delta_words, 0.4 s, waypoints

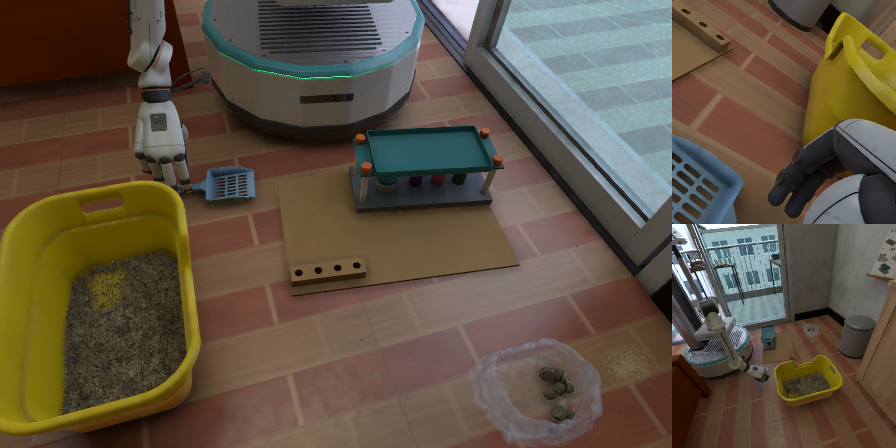R -349 829 797, 0 100 0, 16 0 -99, 40, tips 22 36 176, 34 97 178, 9 97 178, -14 57 94, -30 56 84. Base. Camera 895, 3 78 62, 100 -4 0

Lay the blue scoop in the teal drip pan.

R right 7 down 47 tipaway 0 close 1t500500500i500500500m500500500r500500500l500500500 B500500500
